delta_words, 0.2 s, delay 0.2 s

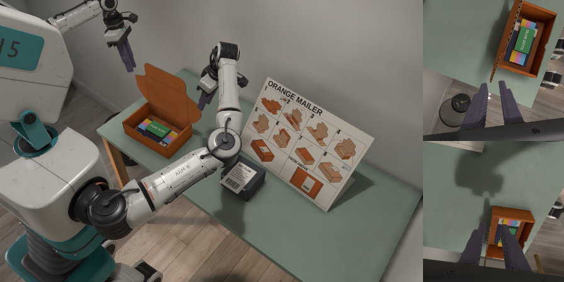R -32 840 906, -28 94 20, -58 0 -81, 30. L -322 835 1114, 17 98 -12, -16 -9 -98, 22. Base. Camera 1062, -1 76 66, 100 1 0

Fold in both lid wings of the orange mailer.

R left 7 down 22 away 6 close 10 L right 3 down 26 near 2 tipaway 5 cw 26 tipright 3 close 3 B500500500
